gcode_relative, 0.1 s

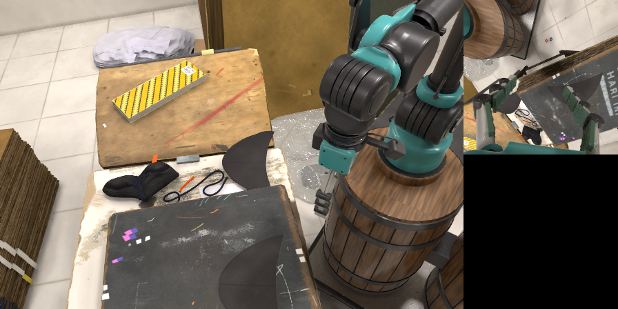R 283 407 1073, 0 0 -100, -9 100 0, 97. Camera 161 814 1680, 43 -48 -77, -80 -59 -9

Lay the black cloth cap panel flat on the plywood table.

G91 G1 X9.2 Y11.1 Z-16.4 A0.0 B0.1 C3.3 S57.1
